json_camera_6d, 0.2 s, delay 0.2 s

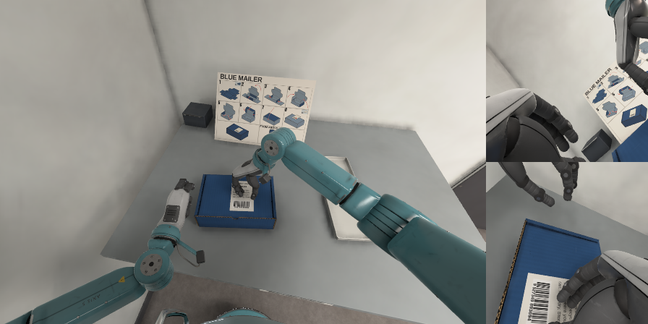R 13 103 631, 11 84 54, -84 -21 49, 29, tips 15 26 125, 21 68 126, 3 74 128. L -160 94 588, 1 -14 99, -5 99 14, 19, tips 15 -30 124, 21 -64 125, 4 -63 125. Base. Head 0 48. Camera 644, 0 -67 -75
{"right": {"position": [0.013, 0.103, 0.631], "rotation": [-0.524, 0.508, -0.684, -0.845, -0.206, 0.494], "gripper": 0.029, "thumb": [0.015, 0.026, 0.125], "index": [0.021, 0.068, 0.126], "middle": [0.003, 0.074, 0.128]}, "left": {"position": [-0.160, 0.094, 0.588], "rotation": [0.998, 0.055, -0.005, -0.054, 0.988, 0.144], "gripper": 0.019, "thumb": [0.015, -0.030, 0.124], "index": [0.021, -0.064, 0.125], "middle": [0.004, -0.063, 0.125]}, "base": [0.000, 0.000, 0.000], "head": [0.002, 0.841]}

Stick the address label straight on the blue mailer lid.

{"right": {"position": [0.012, 0.143, 0.615], "rotation": [-0.524, 0.504, -0.687, -0.844, -0.201, 0.496], "gripper": 0.027, "thumb": [0.016, 0.026, 0.125], "index": [0.021, 0.068, 0.125], "middle": [0.004, 0.069, 0.126]}, "left": {"position": [-0.193, 0.073, 0.598], "rotation": [0.999, 0.053, -0.003, -0.052, 0.988, 0.145], "gripper": 0.019, "thumb": [0.014, -0.030, 0.124], "index": [0.021, -0.063, 0.125], "middle": [0.004, -0.064, 0.125]}, "base": [0.000, 0.000, 0.001], "head": [0.002, 0.841]}
